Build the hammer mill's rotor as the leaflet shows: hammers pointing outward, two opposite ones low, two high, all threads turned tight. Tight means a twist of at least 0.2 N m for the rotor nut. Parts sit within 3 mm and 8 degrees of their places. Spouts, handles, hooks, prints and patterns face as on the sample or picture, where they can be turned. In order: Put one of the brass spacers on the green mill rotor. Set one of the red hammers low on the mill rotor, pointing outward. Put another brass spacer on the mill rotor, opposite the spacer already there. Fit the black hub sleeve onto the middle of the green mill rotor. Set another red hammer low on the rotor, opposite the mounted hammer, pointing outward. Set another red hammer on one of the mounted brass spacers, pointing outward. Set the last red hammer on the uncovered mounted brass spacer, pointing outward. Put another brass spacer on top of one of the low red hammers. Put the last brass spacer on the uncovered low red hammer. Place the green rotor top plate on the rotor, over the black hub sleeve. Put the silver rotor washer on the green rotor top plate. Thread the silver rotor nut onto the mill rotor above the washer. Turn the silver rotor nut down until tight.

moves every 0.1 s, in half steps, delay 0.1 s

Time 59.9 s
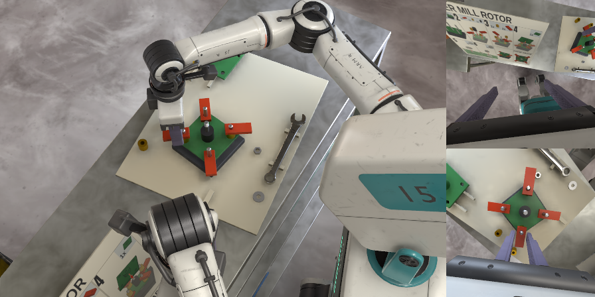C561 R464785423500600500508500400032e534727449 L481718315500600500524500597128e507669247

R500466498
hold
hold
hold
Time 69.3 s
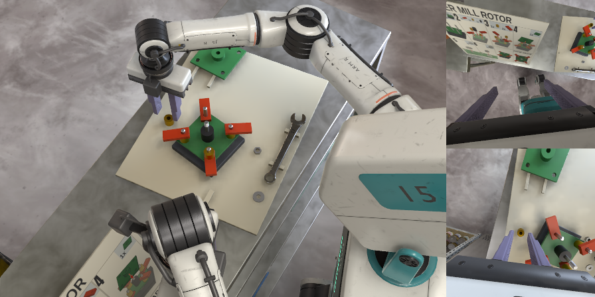C561 R458791441500600500591500460038e532730448 L481718315500600500524500597128e507669247

hold
R500500500
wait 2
R500518500
R500536500
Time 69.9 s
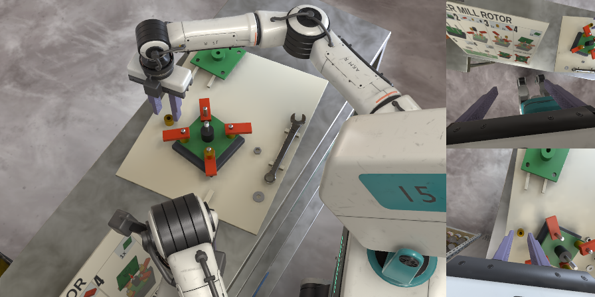C561 R458791441500600500591500460038e532730448 L481718315500600500524500597128e507669247

R500538500
R500526500
R500514500
hold
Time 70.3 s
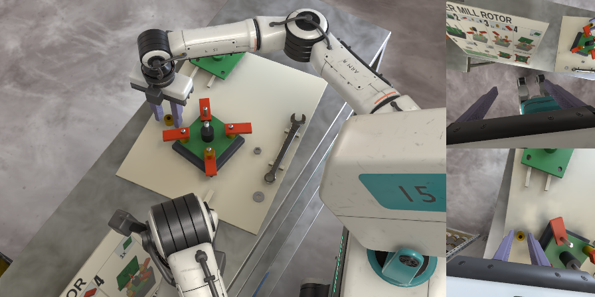C561 R458798440500600500592500460038e532733448 L481718315500600500524500597128e507669247

hold
hold
R500500500500500500479
hold
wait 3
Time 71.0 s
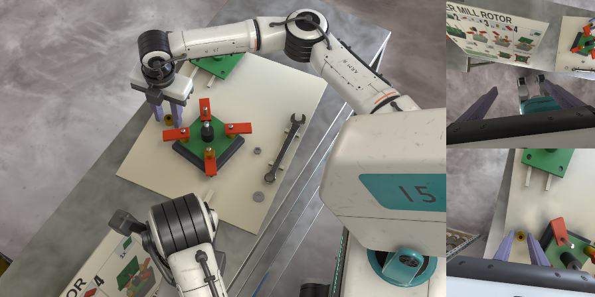C561 R458799441500600500591500460027e532733448 L481718315500600500524500597128e507669247

hold
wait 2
R502480500
R504456500
R510434499
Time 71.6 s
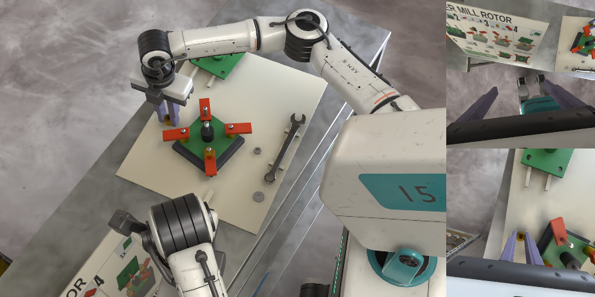C561 R458797441500600500592500460021e532733448 L481718315500600500524500597128e507669247

R522426496
R539428493
R553438490
R567454489
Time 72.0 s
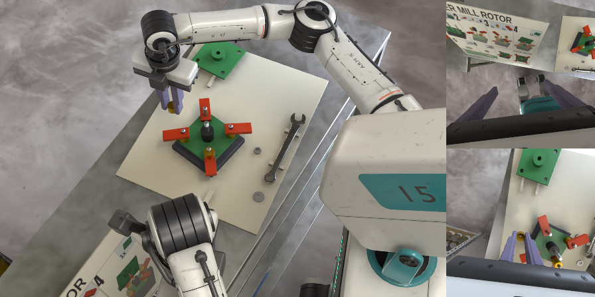C561 R463782440500600501591501460021e536727450 L481718315500600500524500597128e507669247

R573470489
R561490490
R541506493
R522510496
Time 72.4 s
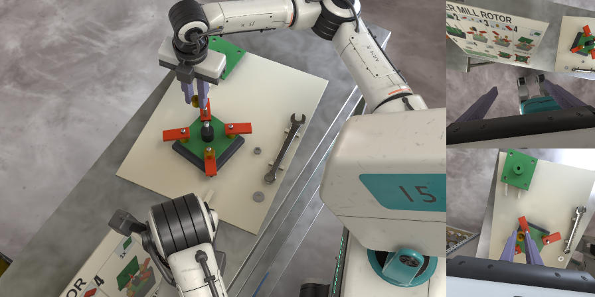C561 R477775437499600501591501460021e548726456 L481718315500600500524500597128e507669247

R510506499
hold
hold
hold
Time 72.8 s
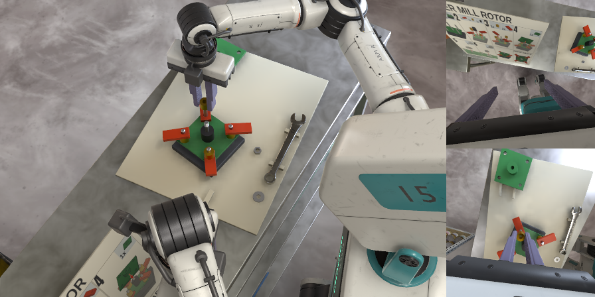C561 R480777437500600500591500460021e550727457 L481718315500600500524500597128e507669247

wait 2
R500506500
R500512500
R500516500e508500503
R500518500e508500503
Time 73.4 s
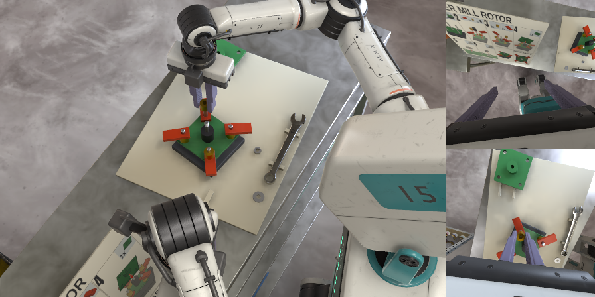C561 R480778437500600500591500460021e550727457 L481718315500600500524500597128e507669247

R500526500
R500534500
R500528500
R500518500
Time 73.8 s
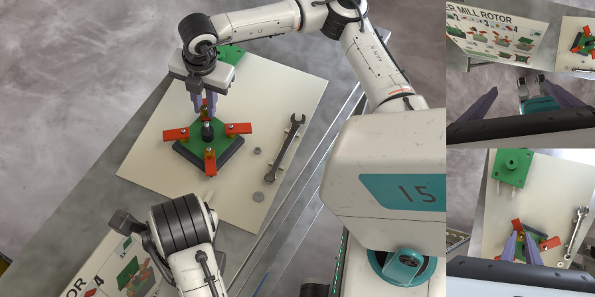C561 R480784437500600500592500460021e551728457 L481718315500600500524500597128e507669247

hold
hold
R500502500500500500526
hold
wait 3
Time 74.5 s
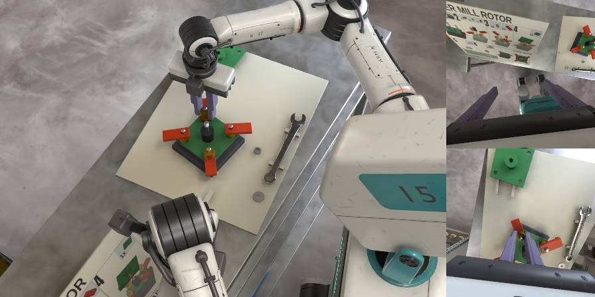C561 R480786437500600500591500460021e551729457 L481718315500600500524500597128e507669247

hold
hold
hold
R501480510498498500500
R502462526500496500500
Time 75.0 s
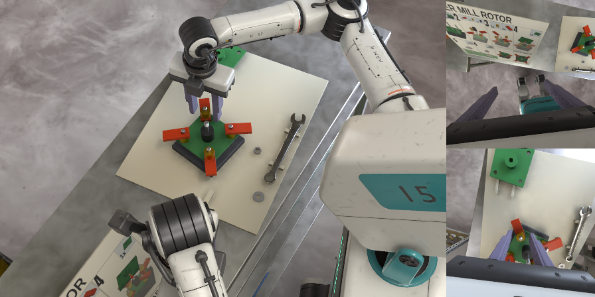C561 R480786437500600500592500460047e551729457 L481718315500600500524500597128e507669247

R508462557500494500500
R512476583500490500500
R513492597500488502500
R513502599500488500500
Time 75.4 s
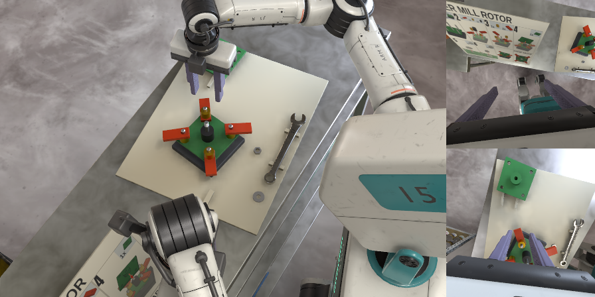C561 R482779448500600500593500464047e554728458 L481718315500600500524500597128e507669247

R515512599502488500500
R515518597502486500500
R515524597502488500500
R512530591502488500500
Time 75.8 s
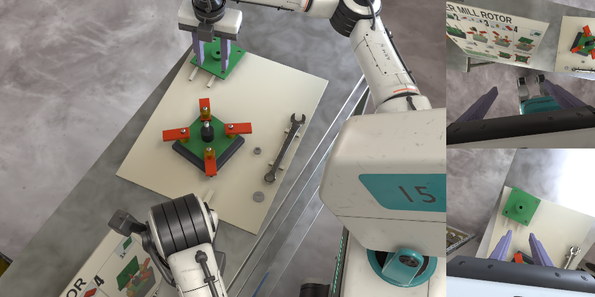C561 R485781470500600499596500474047e558729459 L481718315500600500524500597128e507669247

R507534567502490500500
R505534540
R503522520502498500500
R499508508
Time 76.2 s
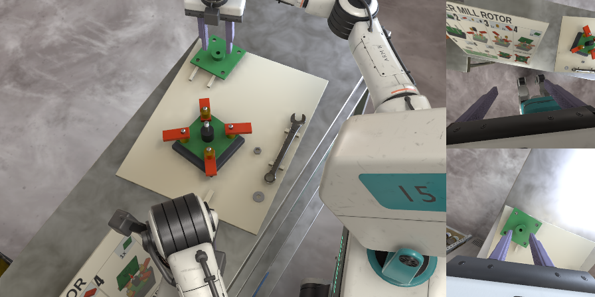C561 R487788485500600499598500480047e557731459 L481718315500600500524500597128e507669247

R498502502
hold
hold
hold
hold
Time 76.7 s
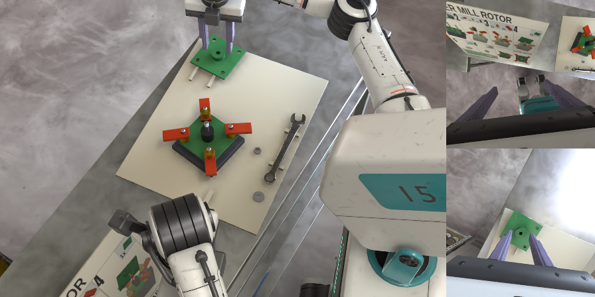C561 R487789486500600500598500480047e556731459 L481718315500600500524500597128e507669247

R500518500
R500534498
R500534498e506502500 Le502500500
R500524500
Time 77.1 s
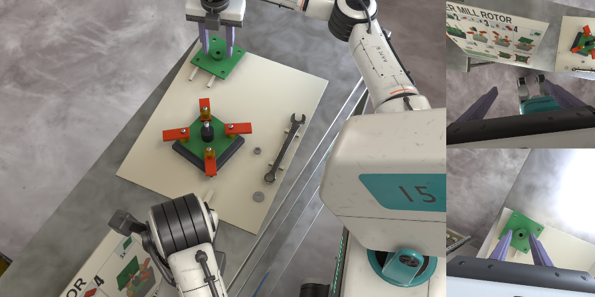C561 R487794486500600500598500480047e557732459 L481718315500600500524500597128e507669247

R500510500
hold
R500500500
hold
R500500500500500500475
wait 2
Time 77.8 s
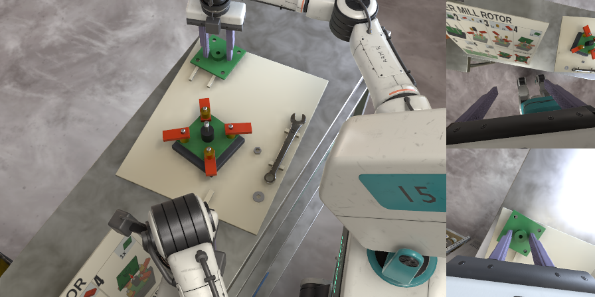C561 R487796486500600500598500480047e557732459 L481718315500600500524500597128e507669247

hold
hold
hold
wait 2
R500478494
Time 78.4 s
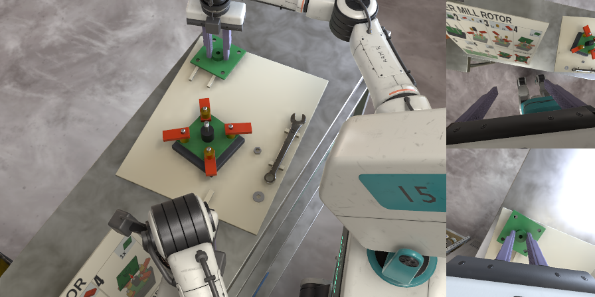C561 R487796486500600500598500480031e557732459 L481718315500600500524500597128e507669247

R499456484
R495436464
R494428441500504500500
R493432425
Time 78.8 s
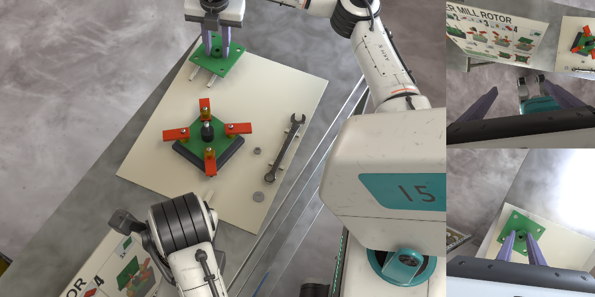C561 R486787480500600500598500480031e558730459 L481718315500600500524500597128e507669247

R492442417500504500500
R492452413498506500500
R492458411498506500500
R490462411
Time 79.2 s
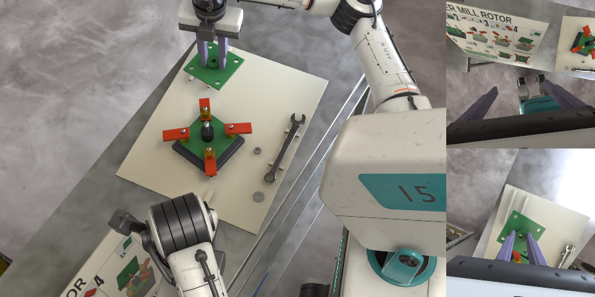C561 R485775462500600500597500476031e558727459 L481718315500600500524500597128e507669247

R490464409500504500500
R491466407498506500500
R491470407498506500500e477482490
R493478407500504500500
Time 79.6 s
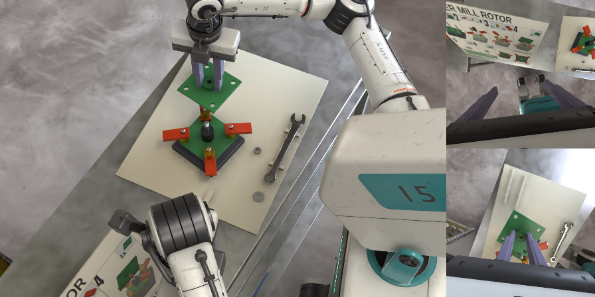C561 R483768442500600500596500472031e553725458 L481718315500600500524500597128e507669247

R492488409500504500500
R493504431
R495518458498502500500
R499516480
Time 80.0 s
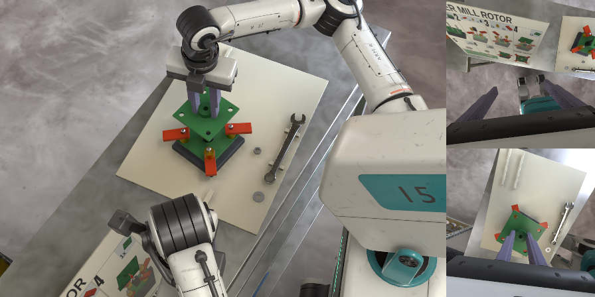C561 R481768425500600500595500470031e547722455 L481718315500600500524500597128e507669247

R500506494
hold
R500496500
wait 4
R500502500
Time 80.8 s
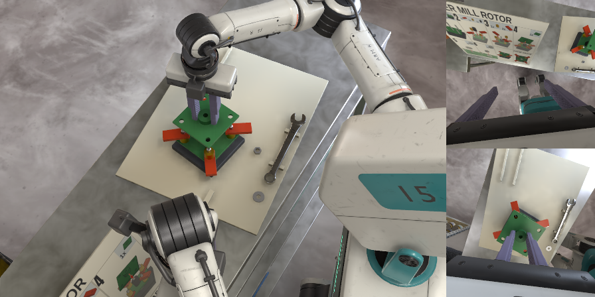C561 R481770424500600500595500469031e546723455 L481718315500600500524500597128e507669247

R500510500
R500514500
R500514500
R500522500
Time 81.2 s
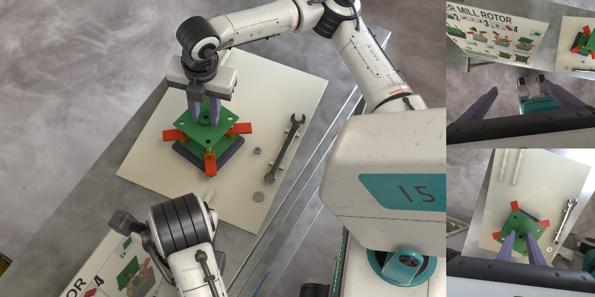C561 R481772424500600500595500469031e546724455 L481718315500600500524500597128e507669247

R500530500
R500526500
R500518500
R500512500
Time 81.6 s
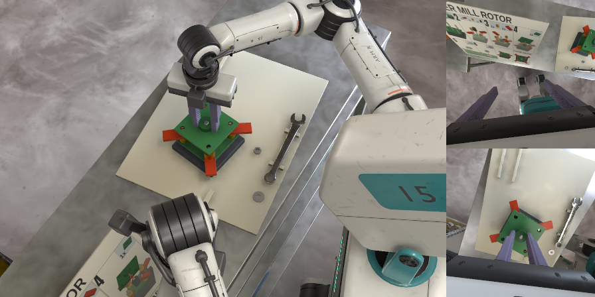C561 R481778424500600500595500469031e547726456 L481718315500600500524500597128e507669247

R500508500
R500502500
R500500500
hold
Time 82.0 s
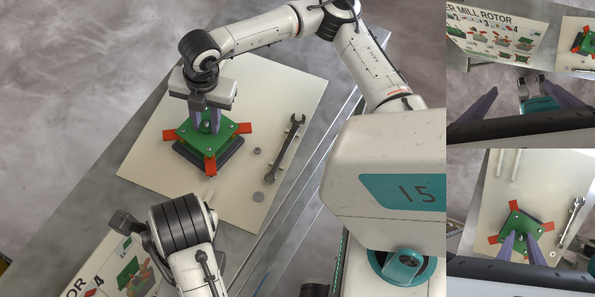C561 R481780424500600500595500469031e547727456 L481718315500600500524500597128e507669247

hold
R500502500500500500510
R500502500500500500509
hold
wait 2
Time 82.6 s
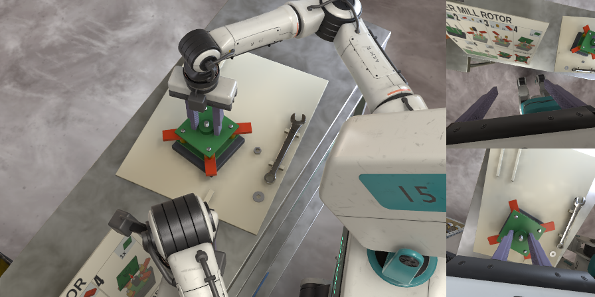C561 R481780424500600499595500469040e547727456 L481718315500600500524500597128e507669247

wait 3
R502478498
R504454494500498500500
R515440481500492500500
R531444464500486500500
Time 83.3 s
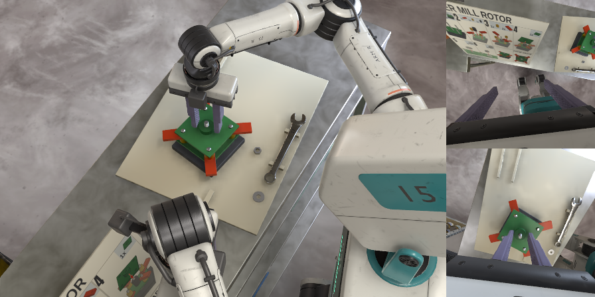C561 R481776423500600500595500470040e547726456 L481718315500600500524500597128e507669247

R544476447502480500500e506484500
R552514440500478500500e514498505
R553540438500478500500e514510507
R550552441500478498500
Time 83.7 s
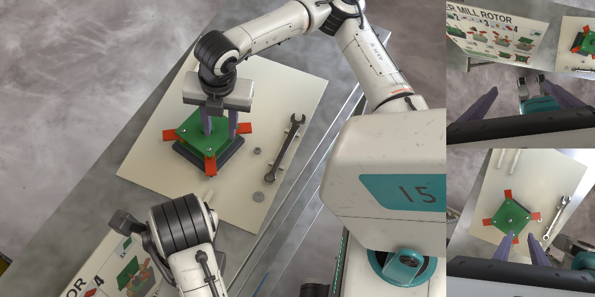C561 R490770413499600500599501483040e548723456 L481718315500600500524500597128e507669247

R548556443498480498500
R546558445498480498500
R544562445498480500500
R542562449498480500500
